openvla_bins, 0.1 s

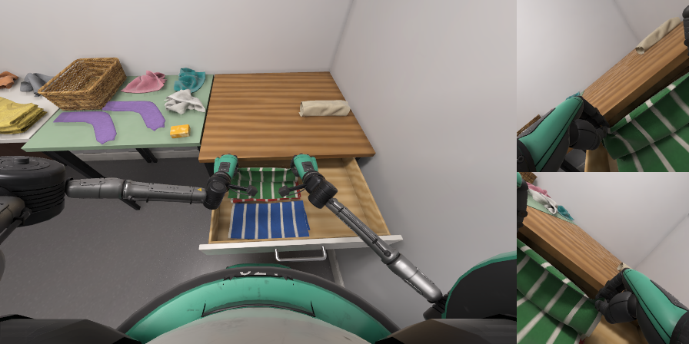R 141 -15 680, -5 13 99, -10 -99 13, 0, tips 18 43 123, 21 56 127, 4 48 123, -13 47 122, -28 49 109. L -92 -14 679, 4 13 99, -6 99 -13, 0, tips 14 -49 121, 19 -58 127, 3 -52 124, -12 -48 122, -28 -50 109. Base. Head 0 52. Camera 1349, 0 -57 -82

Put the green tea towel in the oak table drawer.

128 132 128 128 128 128 0 128 128 128 128 128 128 128 128 128 128 128 128 128 128 128 128 133 128 128 128 128 1 128 128 128 128 128 128 128 128 128 128 128 128 128 128 128 128 128 128 128 128
